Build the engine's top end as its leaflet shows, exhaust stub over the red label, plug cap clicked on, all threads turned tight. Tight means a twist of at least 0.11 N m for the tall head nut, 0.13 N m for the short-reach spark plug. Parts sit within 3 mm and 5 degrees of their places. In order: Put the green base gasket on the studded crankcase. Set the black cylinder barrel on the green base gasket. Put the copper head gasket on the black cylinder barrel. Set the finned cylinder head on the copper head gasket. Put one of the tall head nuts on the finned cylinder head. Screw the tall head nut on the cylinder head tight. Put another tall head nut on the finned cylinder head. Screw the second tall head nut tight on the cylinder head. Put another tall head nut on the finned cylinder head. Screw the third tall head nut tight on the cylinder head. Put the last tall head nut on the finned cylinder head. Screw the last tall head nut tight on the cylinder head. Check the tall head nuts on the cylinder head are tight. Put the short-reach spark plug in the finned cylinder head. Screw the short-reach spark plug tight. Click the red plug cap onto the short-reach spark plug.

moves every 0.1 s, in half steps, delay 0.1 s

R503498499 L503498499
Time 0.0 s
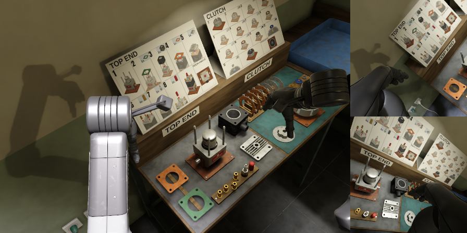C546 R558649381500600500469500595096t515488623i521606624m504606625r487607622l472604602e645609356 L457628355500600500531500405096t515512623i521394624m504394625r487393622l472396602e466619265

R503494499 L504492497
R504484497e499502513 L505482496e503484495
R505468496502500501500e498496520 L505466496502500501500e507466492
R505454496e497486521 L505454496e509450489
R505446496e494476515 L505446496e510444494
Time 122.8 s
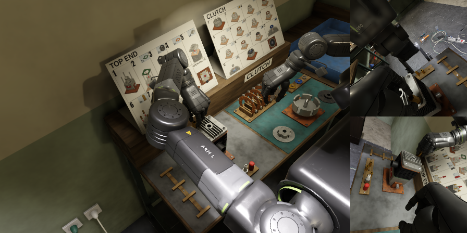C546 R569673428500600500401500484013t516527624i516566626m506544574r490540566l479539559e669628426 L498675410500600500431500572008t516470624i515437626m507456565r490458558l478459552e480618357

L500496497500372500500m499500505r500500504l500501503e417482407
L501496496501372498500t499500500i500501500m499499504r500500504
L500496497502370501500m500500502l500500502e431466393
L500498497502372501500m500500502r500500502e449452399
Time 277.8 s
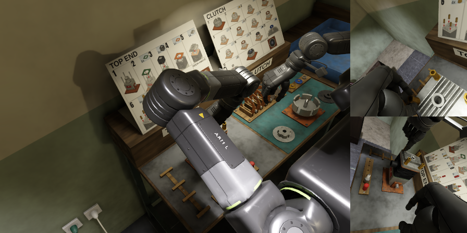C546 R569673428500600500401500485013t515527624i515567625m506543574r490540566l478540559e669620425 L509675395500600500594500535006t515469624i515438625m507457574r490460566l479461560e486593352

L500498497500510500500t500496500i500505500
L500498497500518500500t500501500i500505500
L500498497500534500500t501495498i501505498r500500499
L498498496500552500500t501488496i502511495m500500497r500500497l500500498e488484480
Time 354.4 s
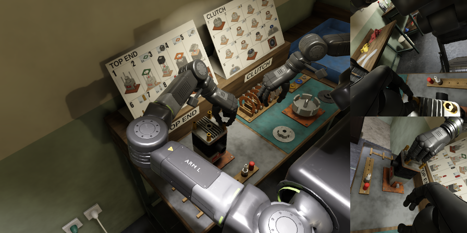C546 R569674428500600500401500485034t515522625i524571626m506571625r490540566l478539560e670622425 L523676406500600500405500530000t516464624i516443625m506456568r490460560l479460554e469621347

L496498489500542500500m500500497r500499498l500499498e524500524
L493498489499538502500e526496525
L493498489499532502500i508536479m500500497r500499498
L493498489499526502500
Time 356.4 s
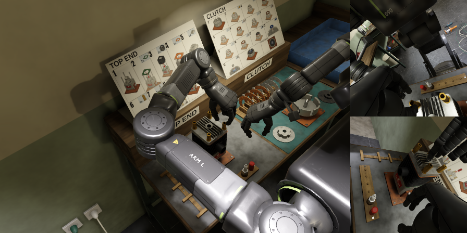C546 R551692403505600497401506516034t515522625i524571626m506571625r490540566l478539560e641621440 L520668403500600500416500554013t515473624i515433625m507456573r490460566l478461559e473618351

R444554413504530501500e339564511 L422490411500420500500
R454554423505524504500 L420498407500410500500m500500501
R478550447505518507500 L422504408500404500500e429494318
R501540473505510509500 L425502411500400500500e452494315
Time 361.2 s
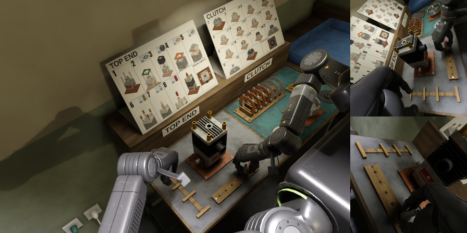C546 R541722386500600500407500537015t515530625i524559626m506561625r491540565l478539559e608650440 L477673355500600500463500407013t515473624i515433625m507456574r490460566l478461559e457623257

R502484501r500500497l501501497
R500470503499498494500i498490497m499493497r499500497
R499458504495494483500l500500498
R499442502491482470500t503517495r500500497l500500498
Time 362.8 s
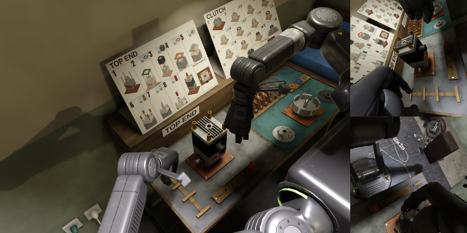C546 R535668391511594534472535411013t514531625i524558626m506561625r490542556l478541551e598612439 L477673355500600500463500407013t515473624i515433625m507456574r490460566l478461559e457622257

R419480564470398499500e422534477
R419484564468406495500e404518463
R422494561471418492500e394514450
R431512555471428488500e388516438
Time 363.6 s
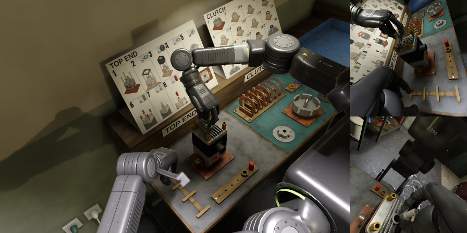C546 R509670408500600499562499421013t514531625i524558626m506561625r490542556l478541551e567622425 L477673355500600500463500407013t515473624i515433625m507456574r490460566l478461559e457623257

Rt505521493r500501500l500501500
hold
hold
hold
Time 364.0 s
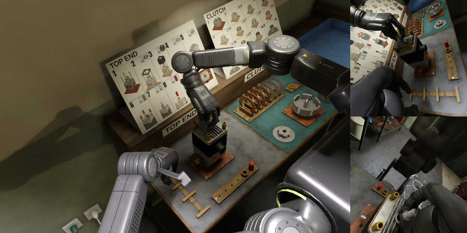C546 R510671408500600500562500421013t515531625i524558626m506561625r490543556l478542551e567623425 L477673355500600500463500407013t515473624i515433625m507456574r490460566l478461559e457623257

hold
R506500499501500498500
R506502499501500496500
R504504498
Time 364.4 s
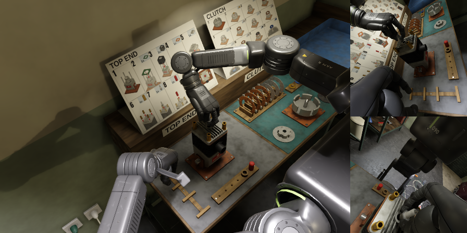C546 R510672408501600500562500421013t515531625i524558626m506561625r490543556l478542551e567623425 L477673355500600500463500407013t515473624i515433625m507456574r490460566l478461559e457623257

R503506500
R503506500
R503506500
R503506500
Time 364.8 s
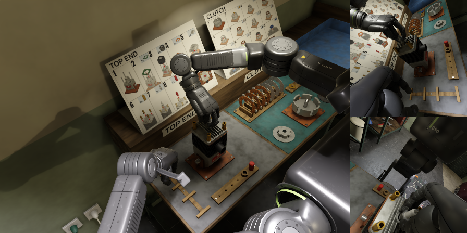C546 R510673408502600500562499421013t515531625i524558626m506561625r490543556l478542551e566624425 L477673355500600500463500407013t515473624i515433625m507456574r490460566l478461559e457623257

hold
R503502500500504500500
R503500500500514500500
R503500500500532500500
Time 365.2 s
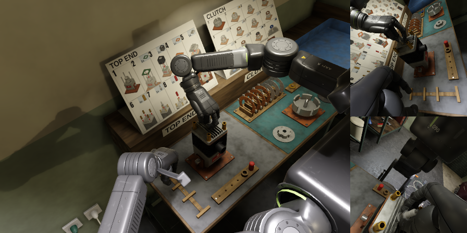C546 R510674408502600500560499420013t516532625i524558626m506561625r490543556l478542551e566625425 L477673355500600500463500407013t515473624i515433625m507456574r490460566l478461559e457623257

R503500500500552500500
R503500500500582500500e562506544
R503500500500606500500
R503500500499622502500e605494557
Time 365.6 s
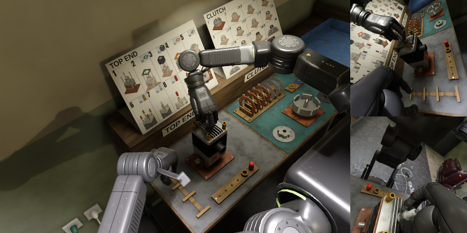C546 R510674408503600500526499403013t516532625i524558626m506561625r490543556l478542551e573626429 L477673355500600500463500407013t515473624i515433625m507456574r490460566l478461559e457623257

R503500500499626502500t502520493i497488495
R501500498500628503500
R500500500500624503500e602462529
R500500500500612503500e582438516
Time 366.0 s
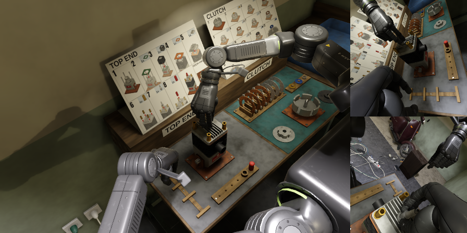C546 R510674408502600498448500415013t516532625i524558626m506561625r490543556l478542551e593625439 L477673355500600500463500407013t515473624i515433625m507456574r490460566l478461559e457623257

R500500500499600502500
R499500502500590500500e532414492
R500500503500582500500
R502500501499574502500
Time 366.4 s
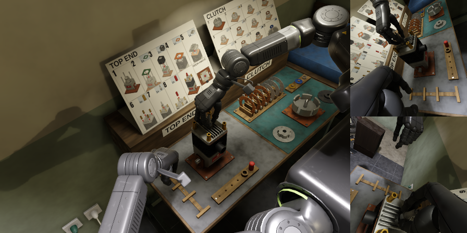C546 R510674407500600498407499463013t516531625i524558626m506560625r490543556l478542551e604612441 L477673355500600500463500407013t515473624i515433625m507456574r490460566l478461559e457623256

R502500501499570502500t501521493i498489496e491450483
R502500501500574500500e488494496
R502500501500584500500e479536507
R500500503500596500500e461554508
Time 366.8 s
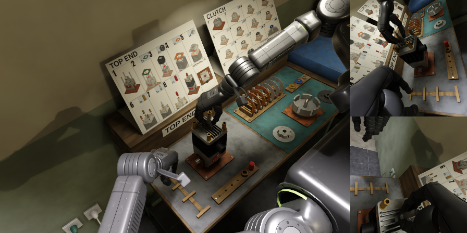C546 R510674407499600498400499509013t514532624i524557626m506561625r490543556l478542551e604602438 L477673355500600500463500407013t515473624i515433625m507456574r490460566l478461559e457623257

R500500503500608500500
R500500503500618500500
R500500503502624501500e392494459
R502500504503628500500
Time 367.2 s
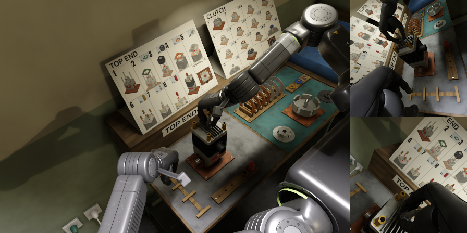C546 R510674407498600499430499571012t514532624i524557626m507561625r490543556l478542551e594608437 L477673355500600500463500407013t515473624i515433625m507456574r490460566l478461559e457623257

R502498504501628498500t505521493i498491497e390490439
R503500502500628497500
R505500504498628499500e411484433
R505500504500626500500e422490437
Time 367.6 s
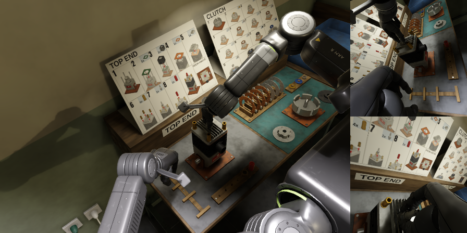C546 R509674408497600501504499600012t514531624i525556626m507561625r490543556l478542551e574607427 L477673355500600500463500407013t515473624i515433625m507456574r490460566l478461559e457623257

R504498501501606498500e442510454
R504498501501582498500e462548480
R504500501498548499500
hold
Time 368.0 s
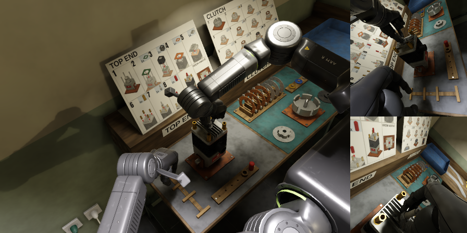C546 R510674408499600503563498578012t514531625i525556626m507561625r490543556l478542551e563609419 L477673355500600500463500407013t515473624i515433625m507456574r490460566l478461559e457623257

hold
hold
hold
Rt503512496i498495498m499494497
R503498500500494500500t500501500i500499500m500499500
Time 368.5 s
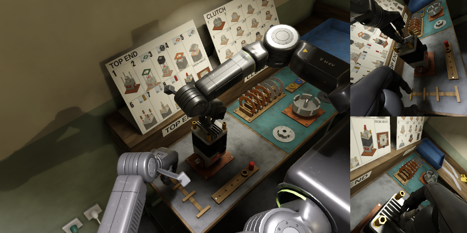C546 R510674408499600503566499575013t514531625i525556626m506561625r490543556l478542551e562611419 L477673355500600500463500407013t515473624i515433625m507456574r490460566l478461559e457623257

R503498500500480500500t500499500i500501500m500501500
R503498500500460500500t500499500i500502500m500502500e512482507
R503500500499426502500t500499500i500502500m500502500
R501500498499396502500t500498500i500503500m500503500e551464532
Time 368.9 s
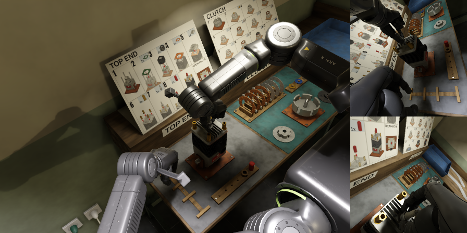C546 R509674408499600503553498585017t514529625i525559626m506563625r490543556l478542551e564610420 L477673355500600500463500407013t515473624i515433625m507456574r490460566l478461559e457623257

R504498498499376502500t500494499i500510499m500506500r500499502l500499501
R504496498499372502500i499508499m500507500r500498506l501498505
R502496497499370502500t500498500m500503500r500499504l500499503e598484554
R501498498500372503500t500501500r500497504l501498505
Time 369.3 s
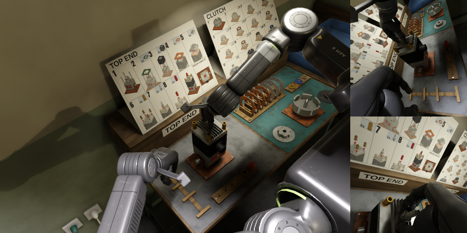C546 R509674408497600500477500597030t514523624i524567625m506569625r490541560l478541554e576605428 L477673355500600500463500407013t515473624i515433625m507456574r490460566l478461559e457622257

R502498497500372503500m500498500r500498504l500500503
R502498497499374504500l500500502e608518544
R501496498499388504500t500501500l500500502
R503496500499402504500r500501502
